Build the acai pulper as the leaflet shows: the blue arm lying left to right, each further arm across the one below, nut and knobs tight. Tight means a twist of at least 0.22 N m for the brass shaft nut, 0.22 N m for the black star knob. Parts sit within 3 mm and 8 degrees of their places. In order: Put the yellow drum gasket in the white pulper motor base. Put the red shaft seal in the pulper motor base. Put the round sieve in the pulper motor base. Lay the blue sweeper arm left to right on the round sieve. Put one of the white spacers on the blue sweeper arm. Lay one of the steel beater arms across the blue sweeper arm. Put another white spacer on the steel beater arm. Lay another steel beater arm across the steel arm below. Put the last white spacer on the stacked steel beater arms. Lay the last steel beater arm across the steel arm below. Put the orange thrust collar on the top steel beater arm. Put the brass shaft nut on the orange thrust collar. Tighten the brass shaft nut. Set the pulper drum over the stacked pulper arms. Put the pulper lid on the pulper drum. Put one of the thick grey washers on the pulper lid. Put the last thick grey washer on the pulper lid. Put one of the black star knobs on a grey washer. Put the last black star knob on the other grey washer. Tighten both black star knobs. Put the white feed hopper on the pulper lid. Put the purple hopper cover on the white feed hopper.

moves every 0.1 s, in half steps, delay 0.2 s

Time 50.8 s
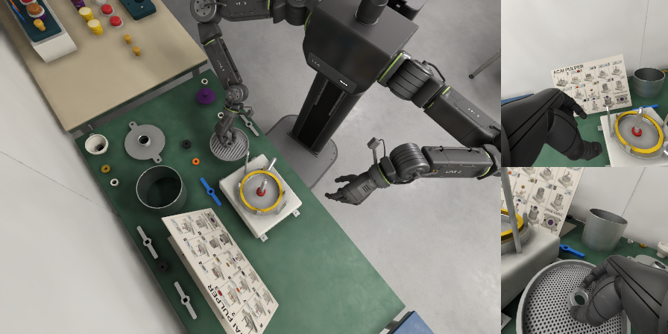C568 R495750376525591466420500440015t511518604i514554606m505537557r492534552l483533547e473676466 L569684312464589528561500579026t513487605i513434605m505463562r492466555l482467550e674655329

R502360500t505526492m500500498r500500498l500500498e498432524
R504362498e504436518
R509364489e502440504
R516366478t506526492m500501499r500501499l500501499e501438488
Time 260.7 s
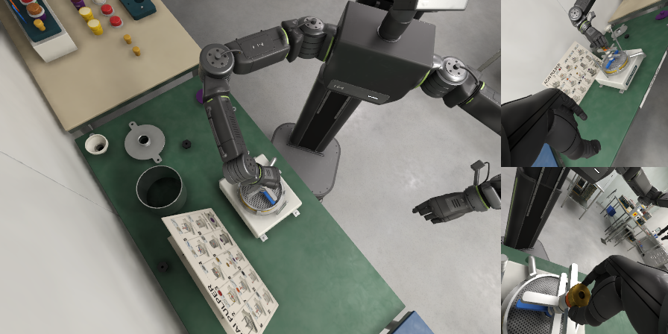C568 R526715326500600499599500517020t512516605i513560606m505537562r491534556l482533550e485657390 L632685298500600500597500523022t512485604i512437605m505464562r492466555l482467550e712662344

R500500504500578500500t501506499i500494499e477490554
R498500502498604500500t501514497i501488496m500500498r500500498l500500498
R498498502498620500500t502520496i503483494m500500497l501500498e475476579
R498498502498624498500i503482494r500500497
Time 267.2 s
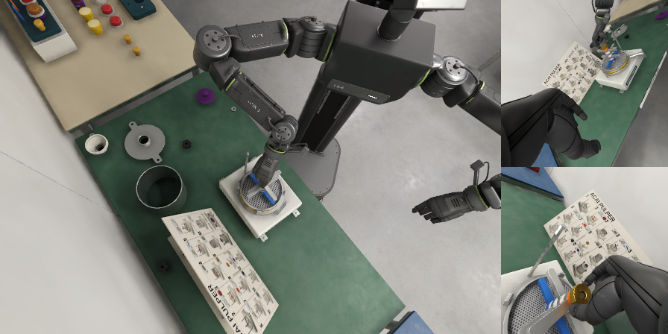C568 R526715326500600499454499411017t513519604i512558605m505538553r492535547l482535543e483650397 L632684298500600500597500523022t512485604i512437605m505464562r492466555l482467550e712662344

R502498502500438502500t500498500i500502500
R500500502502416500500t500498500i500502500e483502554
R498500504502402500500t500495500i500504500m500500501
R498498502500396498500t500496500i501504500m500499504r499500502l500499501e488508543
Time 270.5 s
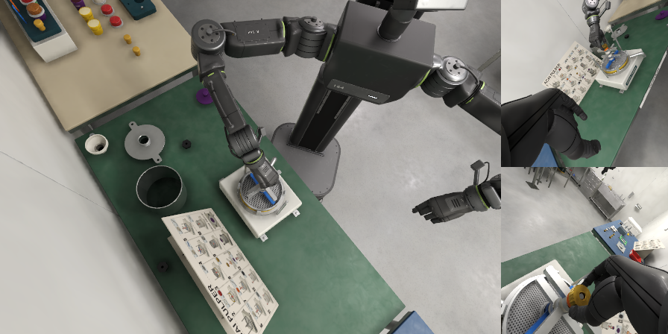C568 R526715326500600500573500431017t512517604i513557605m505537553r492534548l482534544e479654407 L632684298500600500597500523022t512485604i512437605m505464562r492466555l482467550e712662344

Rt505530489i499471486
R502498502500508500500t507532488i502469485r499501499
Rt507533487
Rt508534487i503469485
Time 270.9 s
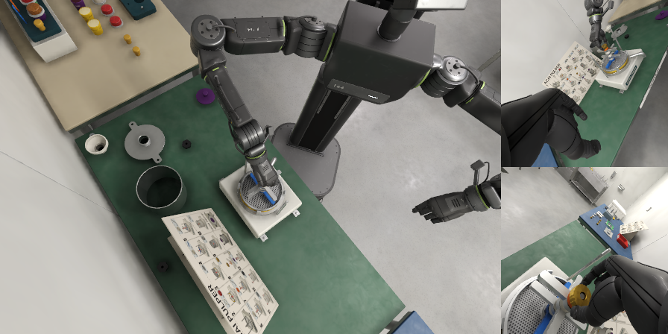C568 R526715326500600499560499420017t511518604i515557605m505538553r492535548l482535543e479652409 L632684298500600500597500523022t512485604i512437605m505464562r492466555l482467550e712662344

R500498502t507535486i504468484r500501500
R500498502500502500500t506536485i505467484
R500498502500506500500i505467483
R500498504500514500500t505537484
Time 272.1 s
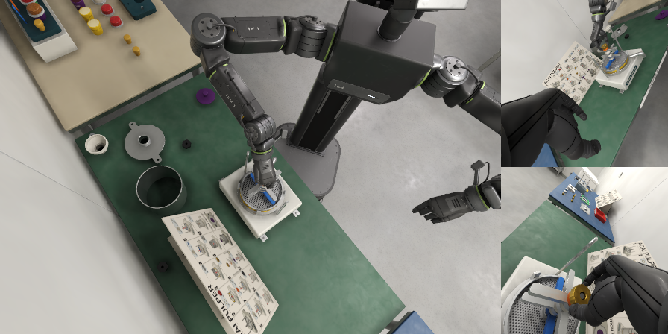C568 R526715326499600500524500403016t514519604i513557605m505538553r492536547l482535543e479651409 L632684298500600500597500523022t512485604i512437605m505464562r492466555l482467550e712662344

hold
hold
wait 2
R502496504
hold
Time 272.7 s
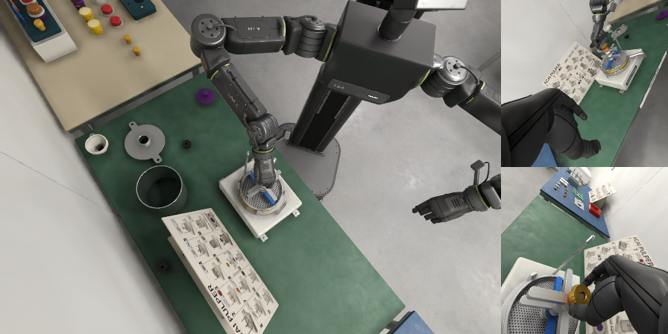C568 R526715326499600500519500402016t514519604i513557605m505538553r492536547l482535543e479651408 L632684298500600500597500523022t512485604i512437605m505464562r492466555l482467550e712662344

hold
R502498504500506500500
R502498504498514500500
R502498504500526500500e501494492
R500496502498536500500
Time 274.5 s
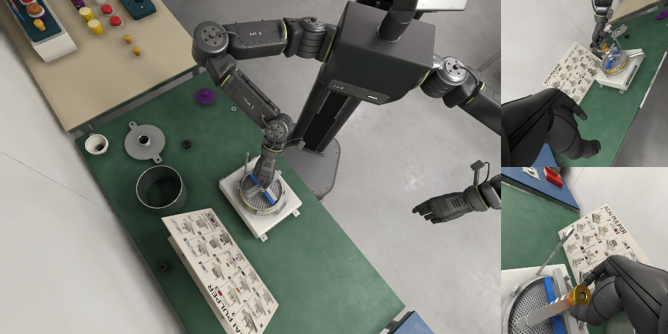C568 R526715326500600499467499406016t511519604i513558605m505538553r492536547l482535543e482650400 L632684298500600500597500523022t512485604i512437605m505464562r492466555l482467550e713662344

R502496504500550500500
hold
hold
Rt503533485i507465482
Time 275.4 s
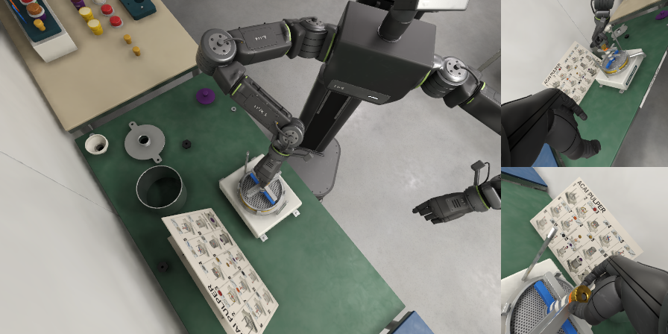C568 R527715326500600500439500421014t516521604i514558605m505538553r492536547l482535543e485647392 L633685298500600500597500523022t512485604i512437605m505464562r492466555l482467550e713662344

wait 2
R498498504
Rt501533486
hold
Rt500524492i504474490
R497498506500498500500t500507498i501492498
R497496508500492500500t501500500i499501500e499490508
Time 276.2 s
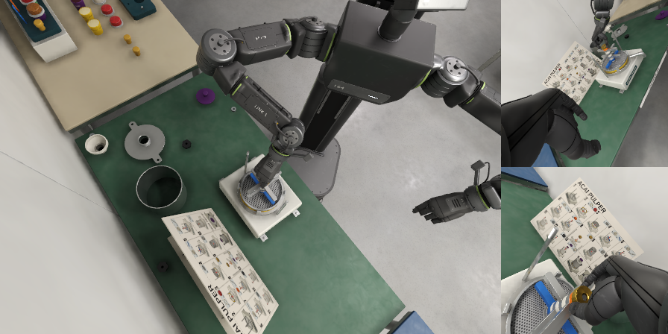C568 R527715326500600500439500421014t515521604i513557605m505538553r492536547l482535543e486647392 L633685298500600500597500523022t512485604i512437605m505464562r492466555l482467550e713662344

R497498506500478500500t501499500i497502500e494490519
R497498506500460500500t500498500i499501500
R497498506500430500500t499498500i499501500
R498500504500400500500t499494500i500504500m500499502r500500501l500500501
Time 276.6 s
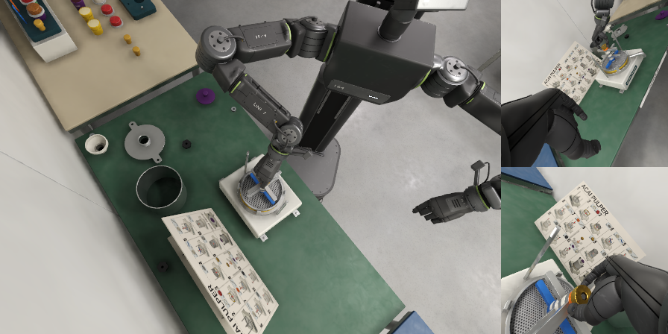C568 R527715326500600500445500417018t516519604i513561606m505538553r492536547l482535543e485646393 L633685298500600500597500523022t512485604i512437605m505464562r492466555l482467550e712662344

R498500504500380500500t498495500i499505499m500500505r500498503l500499503e471528579
R498500504500374500500t498497500i500504499m500500506r500498505
R498498502500376498500t498500500i500501499m500500505r500499503l501498504
R500494498498384498500i500499500m500500505r500500502l500500503e493522515
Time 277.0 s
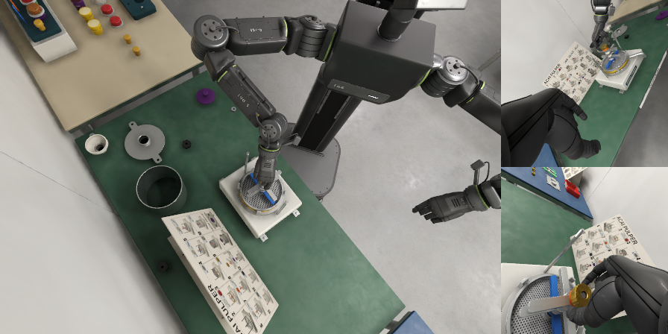C568 R526715327499600502508502400025t514513604i512565605m505537557r492534550l482534545e480650406 L632684298500600500597500523022t512485604i512437605m505464562r492466555l482467550e712662344

R500494496494416497500m500499504r500500502
R500496498496454496500l500500502
Rm500500501r500500502
Rr500500502
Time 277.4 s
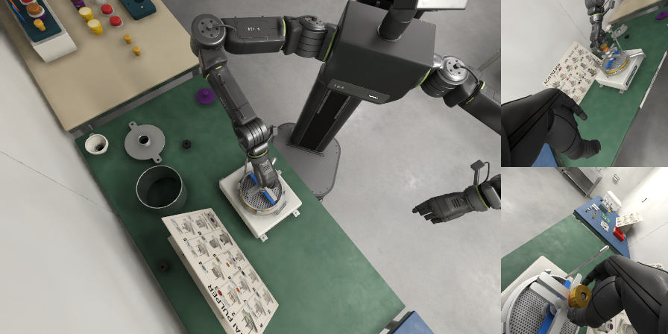C568 R526715326499600500558500419024t513514604i512565605m505536562r492534553l481534548e479653409 L632685298500600500597500523022t512485604i512437605m505464562r492466555l482467550e712662344

Rl501500501
hold
Rr500500501
hold
R500500502
hold
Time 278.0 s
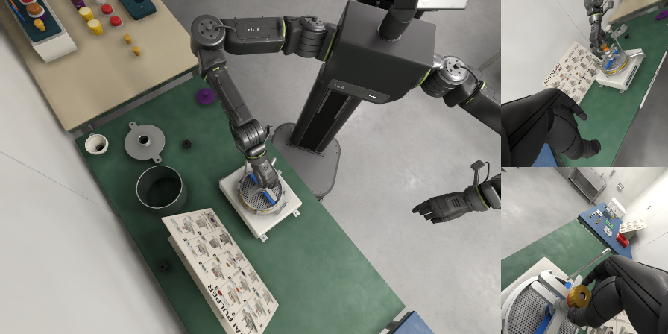C568 R526715326500600500559500419024t513514604i512565605m505537562r492534555l482533550e479653409 L632684298500600500597500523022t512485604i512437605m505464562r492466555l482467550e712662344

R500500502
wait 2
Rt500504500i500496500
hold
Rt500504500i500496500
Rt500499500i500496500
Ri500496500
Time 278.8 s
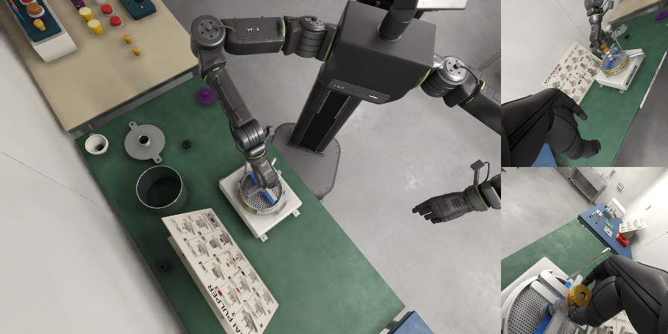C568 R526715326500600500559500419021t513516604i512562605m505537562r492534555l482533550e479653409 L632684298500600500597500523022t512485604i512437605m505464562r492466555l482467550e712662344

Rt500499500i500501500
Rt501514498i502489498m500500499r500500499
Rt502528492i504475491m500500497r500500497l500500498
Rt504538485i506466484
Rm500500497
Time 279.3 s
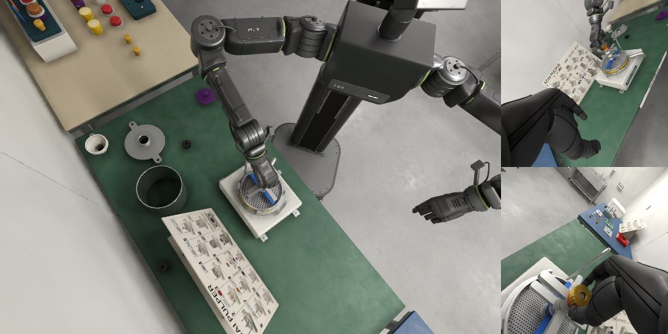C568 R526715326500600500559500419018t513517604i513559605m505537562r492534555l482533550e479653409 L632684298500600500597500523022t512485604i512437605m505464562r492466555l482467550e712662344

Rt504537484i505465483m500500497r500500498l500500498
Rr500500498
Rm500500497r500500498l501500498
hold
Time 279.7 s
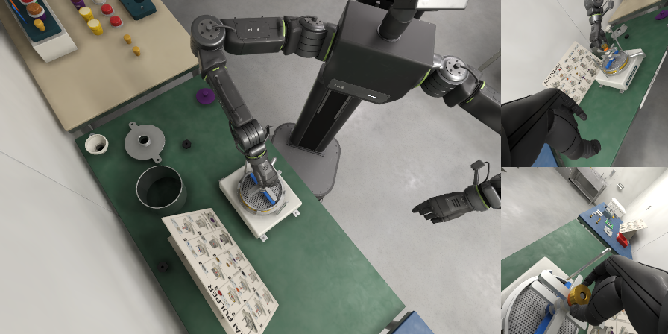C568 R526715326500600500559500420016t512519604i513558605m506537558r492534552l482533547e479653409 L632684298500600500597500523022t512485604i512437605m505464562r492466555l482467550e712662344

R500498502500502500500m500500498r500500498l500501498
R500498502500508500500t505536484m500500498l500500498
R500500502500516500500
R500500502500528500500m500501498r500501498l500501498
R502498502498536500500
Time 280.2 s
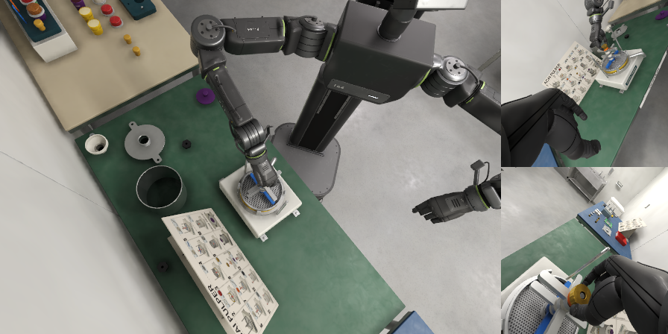C568 R526715326500600500557500418016t512519604i514558605m506537554r492534549l482534544e479653409 L632684298500600500597500523022t512485604i512437605m505464562r492466555l482467550e712662344

R502498502498542500500
R500498500498536500500
Rt510536484r499501499
R500498500500510500500
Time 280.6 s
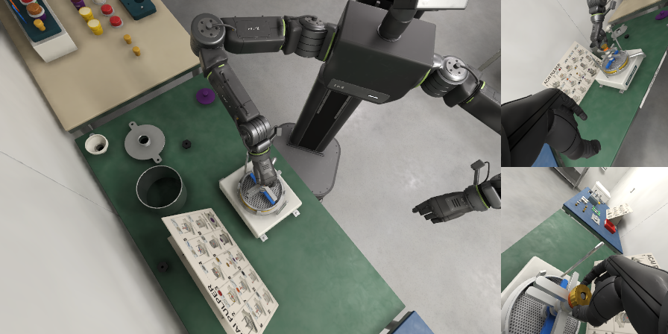C568 R526715327500600499537500407016t508520604i515558605m506538553r492535547l482535543e479653410 L632684298500600500597500523022t512485604i512437605m505464562r492466555l482467550e712662344

Rt513537484i504466483
hold
hold
R498498502500506500500t512537483r500501500
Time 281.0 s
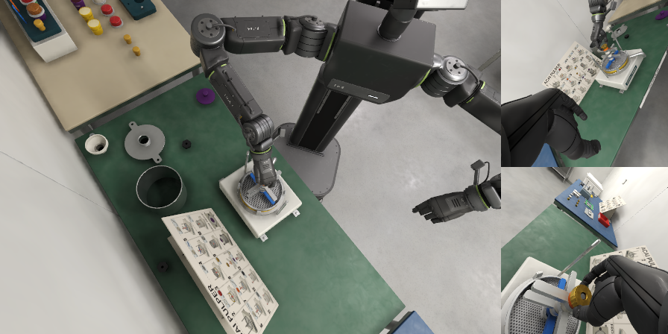C568 R526715326500600500533500406016t508519604i514557605m506538553r491536547l482535543e479653409 L632684298500600500597500523022t512485604i512437605m505464562r492466555l482467550e712662344

R498498502500514500500
R498500502500526500500
R500500502500534500500
R500498502500530500500
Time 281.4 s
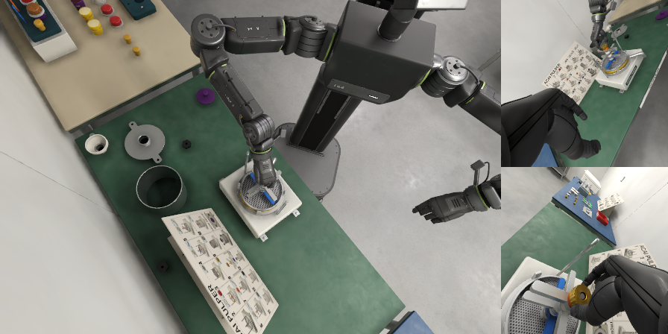C568 R526715326500600500529500404016t511519604i513558605m506538553r491536547l482535543e479653409 L632684298500600500597500523022t512485604i512437605m505464562r492466555l482467550e712662344

R500498502498522500500
Rt512537483i506467484
hold
hold
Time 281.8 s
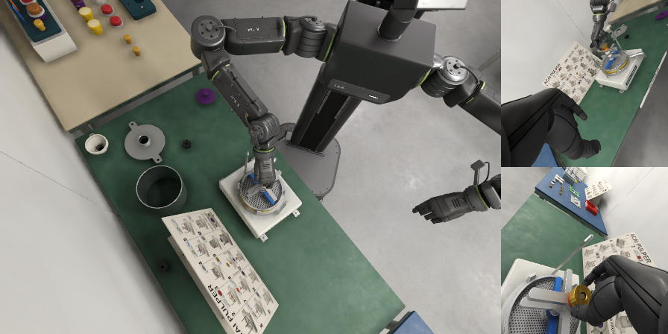C568 R526715326500600500514500401016t510519604i513558605m506538553r491536547l482535543e479653408 L632684298500600500597500523022t512485604i512437605m505464562r492466555l482467550e712662344

R500498502500502500500
hold
hold
hold
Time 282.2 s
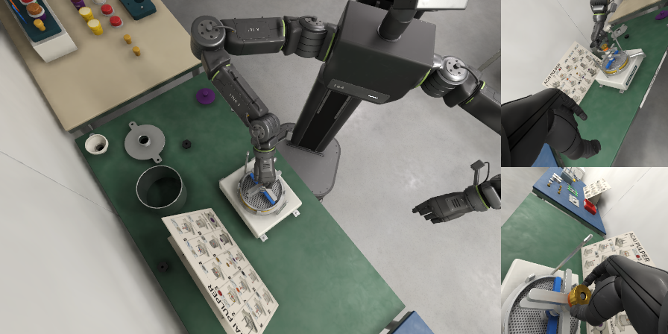C568 R526715326500600499513499401016t511519604i513558605m506538553r491536547l482535543e479653408 L632684298500600500597500523022t512485604i512437605m505464562r492466555l482467550e712662344

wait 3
R500496502500512500500e503492492
R500496502500520500500
R500498502500526500500t512538482
R500496502500526500500
R500496502498520500500
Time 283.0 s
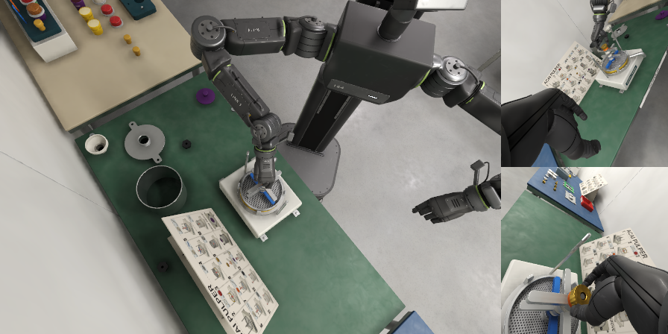C568 R526715326500600500507500400016t511519604i513558605m506538553r491536547l482535543e479652408 L632685298500600500597500523022t512485604i512437605m505464562r492466555l482467550e712662344

hold
Rt506535483
R492498505t492524488i506468483
Rt493505500i507469483
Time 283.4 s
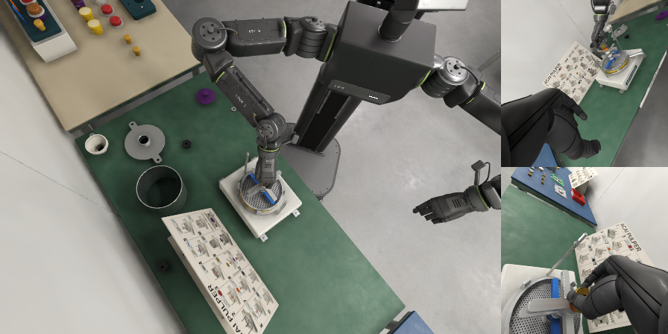C568 R527715325500600499497499400000t526541597i513553604m506538553r491536547l482535543e479652406 L633685298500600500597500523022t512485604i512437605m505464562r492466555l482467550e712662344

Rt494500504i506471484
Rt495500503
Rt495500501i506470482
Ri507469481
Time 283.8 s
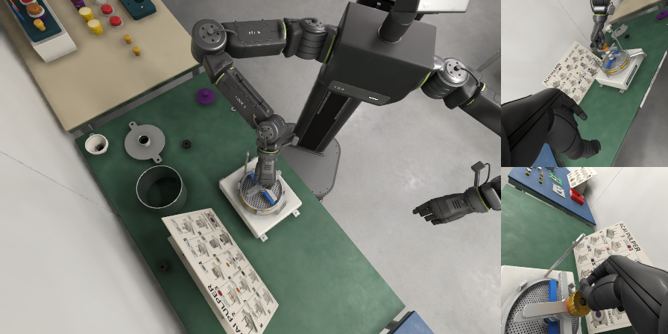C568 R527715325500600499496499400000t521553592i513551604m506538553r491536547l482535543e479652406 L633685297500600500597500523022t512485604i512437605m505464562r492466555l482467550e713662344

hold
hold
Ri507469482
hold
hold
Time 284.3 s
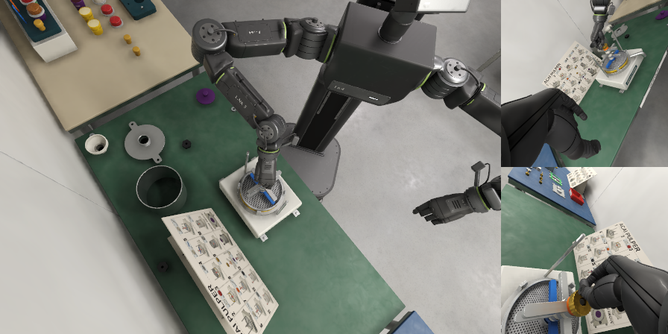C568 R527715325500600499496499400000t521553592i513551604m506538553r491536547l482535543e479652406 L633685297500600500597500523022t512485604i512437605m505464562r492466555l482467550e713662344

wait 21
R499498506500500500500
hold
hold
R497498510
hold
Rt496500501i506473485
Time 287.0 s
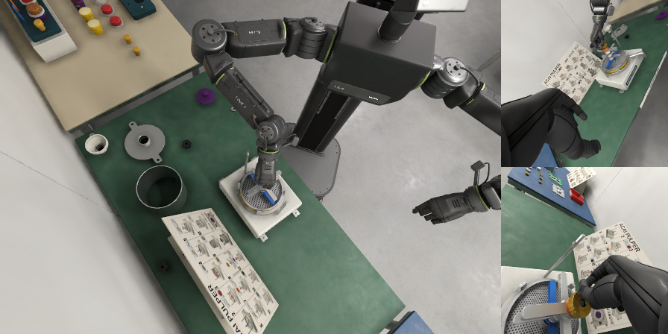C568 R527715324500600499496499400000t521552592i513549604m506538553r491536547l482535543e480652405 L632685298500600500597500523022t512485604i512437605m505464562r492466555l482467550e713662344

Rt494487507i503488494m500500503r500498502l500500501
Rt494470511i500508501m500499507r500498506l501498505
Rt493463511i499517501m500499506r500499505l501497505
Rt493463510i498518501m500500505r500499504l501499505
R495502510500500500500t490459509i498512501m500500504r500500502l500500503
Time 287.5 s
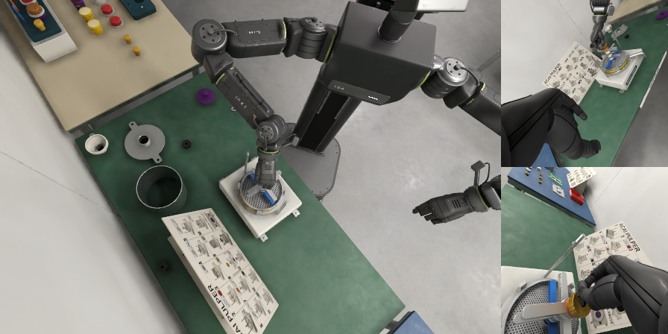C568 R527715324500600499496499400000t522548595i515550604m506537556r491535549l482534544e480652405 L633685298500600500597500523022t512485604i512437605m505464562r492466555l482467550e713662344

Rt487455506i499503500r500500502
Rt485458502i500499500r500500502
R492502503t489483498l500500501
Rt498507500
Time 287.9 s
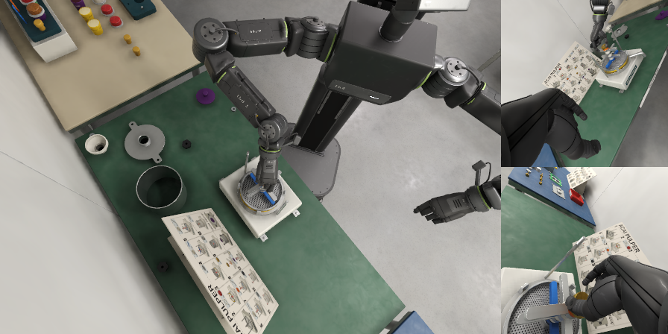C568 R527714326500600498496498400032t515507605i512566605m506537562r491534554l482533549e480652406 L633684298500600500597500523022t512485604i512437605m505464562r492466555l482467550e712662344

Rt502516501r500500501
Rt504514501
Rt502508500
hold
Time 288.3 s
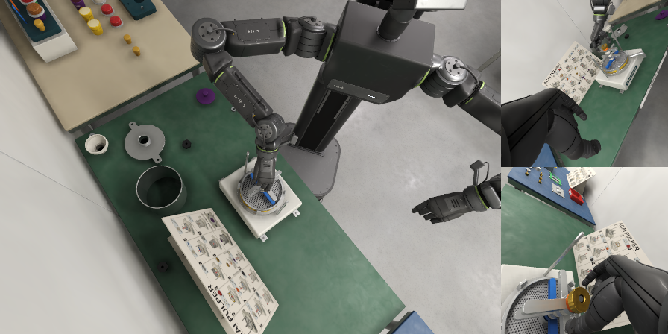C568 R526715325500600499496499400031t511508604i513566605m506537562r491534555l482533550e480652406 L632685298500600500597500523022t512485604i512437605m505464562r492466555l482467550e712662344

hold
hold
Rt500501500
hold
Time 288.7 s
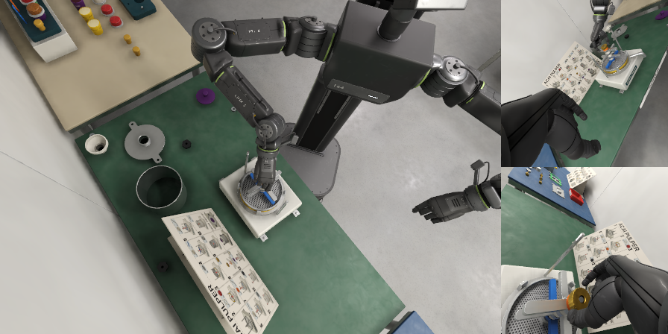C568 R526715325500600498496498400026t512512604i513566605m506537562r491534556l482533550e480652406 L632684298500600500597500523022t512485604i512437605m505464562r492466555l482467550e712662344

R500492504
R499474508502500502500
R497450510
R499424508
R501410506
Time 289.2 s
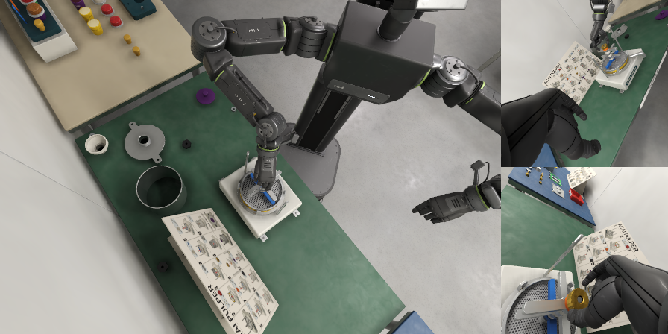C568 R526712326500600499496499400026t512513604i513566605m506537562r491534556l482533550e480652406 L632684298500600500597500523022t512485604i512437605m505464562r492466555l482467550e712662344

R502408504
R500426504e505470508
R500454502
R500480502
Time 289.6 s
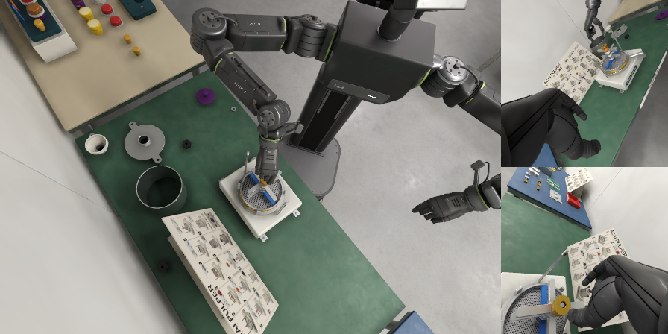C568 R526698326499600499496499400025t512513604i513566605m506537562r491534556l482533550e480648409 L632684298500600500597500523022t512485604i512437605m505464562r492466555l482467550e712662344

hold
hold
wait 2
B501498499
B503490495
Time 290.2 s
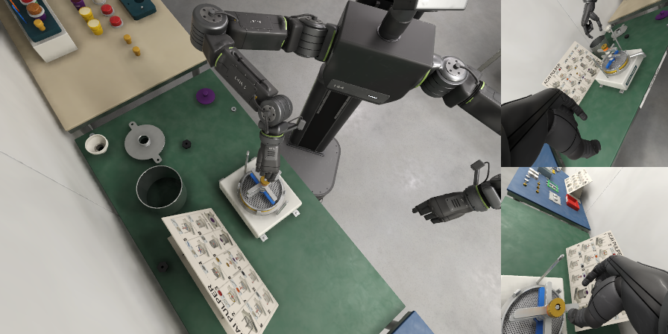C568 R526694326499600500496499400025t512513604i513566605m506537562r491534556l482533550e480645409 L632684298500600500597500523022t512485604i512437605m505464562r492466555l482467550e712662344

B507478489
R490502503500500498500 B511466483
B514455478
R490502503 B516447474
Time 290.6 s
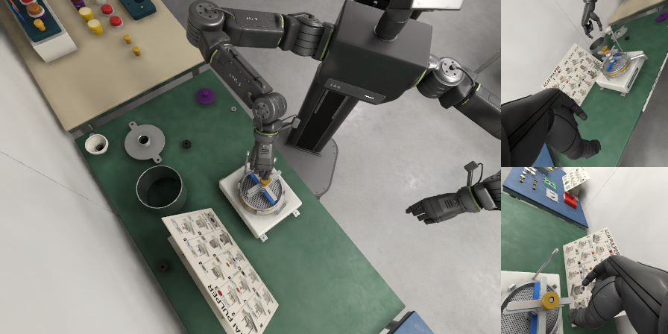C568 R519694328498600500494499400025t512513604i513566605m506537562r491534556l482533550e475645411 L625685297499600500598501521022t512485604i512437605m505464562r492466555l482467550e706662342

B517441471
B518439469
B518439469
B518441471
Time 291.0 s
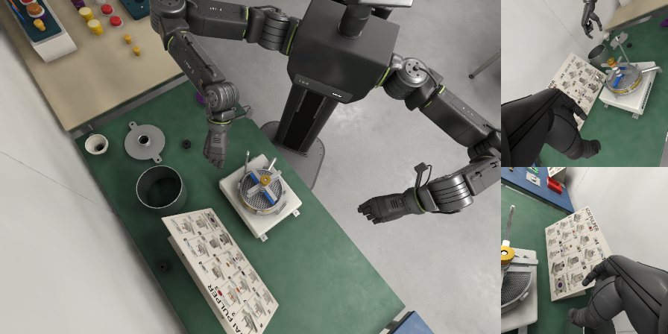C568 R481694338500600500485500401025t512513604i513566605m506537562r491534556l482533550e445645426 L584685297500600500599500511022t512485604i512437605m505464562r492466555l482467550e668662334

B516446474
B514454477
B511464481
B508475487
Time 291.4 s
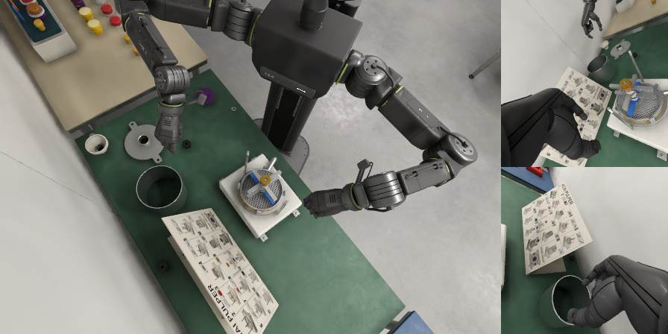C568 R453694347500600500478500402025t512513604i513566605m506537562r491534556l482533550e426645436 L552684300500600500600500504022t512485604i512437605m505464562r492466555l482467550e643662330

B504487494
hold
hold
hold
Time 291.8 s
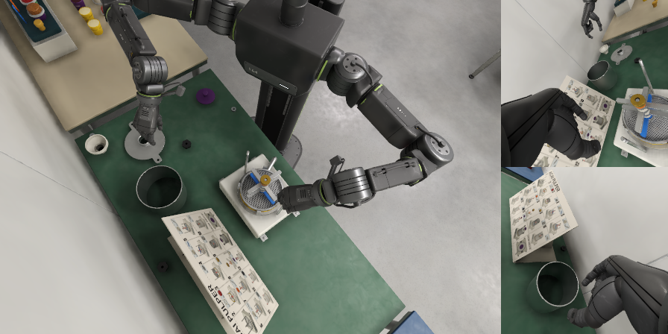C568 R441694353500600500475499403025t512513604i513566605m506537562r491534556l482533550e414645443 L539684302500600500600500501022t512485604i512437605m505464562r492466555l482467550e628662329

hold
hold
R490494497500486500500t500504500i500496500 L484488505500502500500t500496500i500505500
R485490489500470500500t500505500i500495500 L469482509500506500500t500495500i500506500
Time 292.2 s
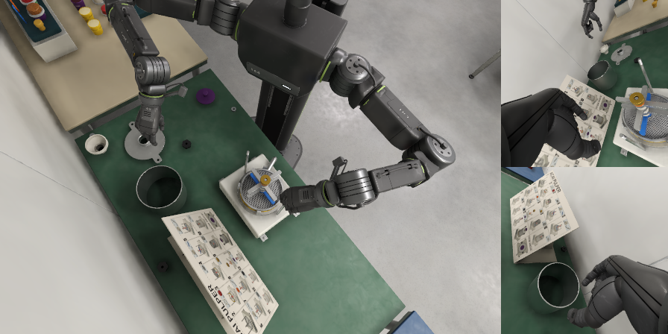C568 R442694352500600500475500403025t512513604i513566605m506537562r491534556l482533550e415645443 L540684302500600500600500501022t512485604i512437605m505464562r492466555l482467550e627662329

R476502482500458500500i500495500 L439496514500510500500t500495500
R470520479500454500500t500504500i500495500 L411520520500512500500t500494499i501506499
R466536477498452500500t500503500 L392544522500514500500t500499500i500501500
R468542477498452500500i500496500 L384556525500514500500
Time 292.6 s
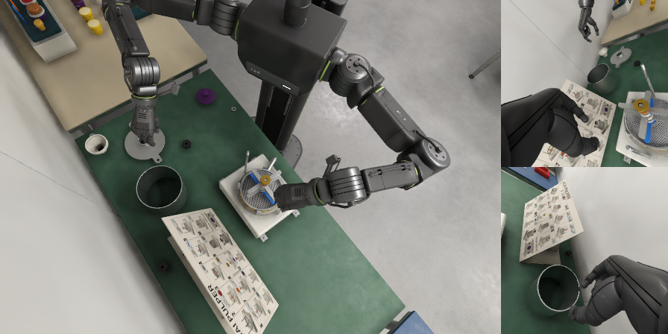C568 R439695350499600500495500400018t513518604i513560605m506537562r491534556l482533550e414647444 L531684303500600500600500496013t513479604i512443605m506464562r492466555l482467550e620663324

R470544477498452500500t501513497i502486496m500500498r500500498l500500498 L384562527498514500500
R472544478500452500500t500501500i500498500m499500500r500499500l501500500 L386564526498514500500e403526469
R470546479500452500500i500503501 L386564526498516502500e395522473
R470546479498452500500m500500501r500500501l500500501 L384564527498516502500
